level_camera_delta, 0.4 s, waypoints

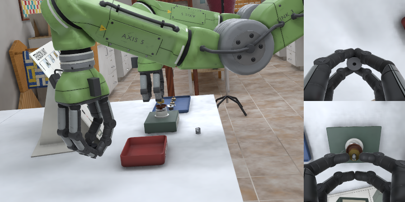R -21 273 1118, 0 100 0, -13 0 -99, 14, tips 18 -15 131, 18 15 131, -18 7 130, -18 -6 130. L -139 245 690, 0 100 0, 71 0 71, 0, tips 19 6 146, 18 -7 146, -18 -6 146, -18 6 146. Base. Camera 1262, -2 24 97, 99 10 0

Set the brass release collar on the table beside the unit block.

R503469499500500500486t500503499i500495498m500497499r500503499 L500500500500500500501t499493497i500512495m500512495r500489495 B500501500
